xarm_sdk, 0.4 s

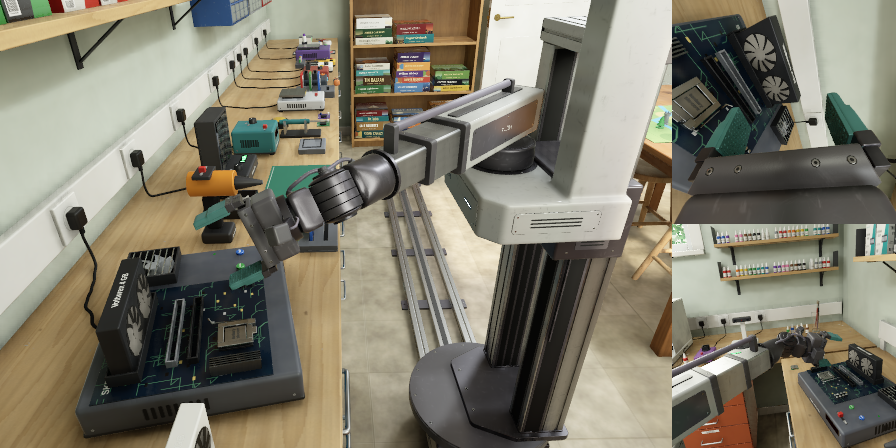R 605 412 195, 92 20 -33, 36 -11 93, 94. Camera 449 987 555, -2 -87 -49, -100 4 -3
arm.set_servo_cartesian([605.5, 411.7, 195.1, 109.8, -10.0, 98.9])
arm.set_gripper_position(846)

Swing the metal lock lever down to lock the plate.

arm.set_servo_cartesian([605.5, 411.7, 198.4, 109.2, -10.3, 98.9])
